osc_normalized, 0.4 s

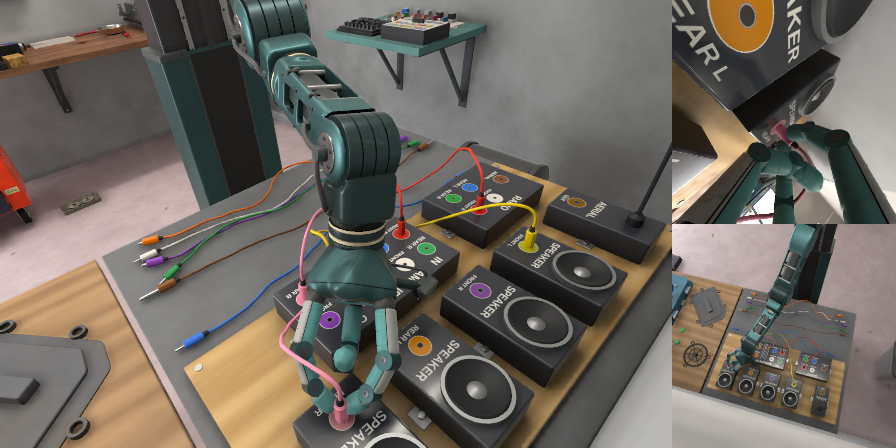R 631 -258 71, 50 -63 -60, 41 -44 80, 21, tips 0 30 106, 11 6 149, -13 7 151. Base. Camera 791 -368 436, -63 48 -61, 65 76 -8

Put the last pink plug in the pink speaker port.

[-0.001, 0.000, 0.003, 0.000, 0.000, 0.000, 0.58, 0.000, -0.006, -0.008, 0.136, 0.081, 0.045, -0.152, 0.087, 0.065, 0.000, 0.000, 0.000]
